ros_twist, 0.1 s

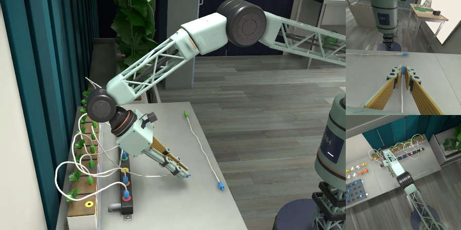R 819 193 890, -71 10 -70, 13 99 0, 13. Base. Camera 1007 1041 1583, -16 -86 -49, -99 16 4

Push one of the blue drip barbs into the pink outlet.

twist: {linear: {x: 0.064, y: -0.180, z: 0.030}, angular: {x: -0.04, y: -0.82, z: 0.48}}
gripper: {position: 0.000}
cmd_vel: {linear: {x: 0.000, y: 0.000}, angular: {z: 0.00}}
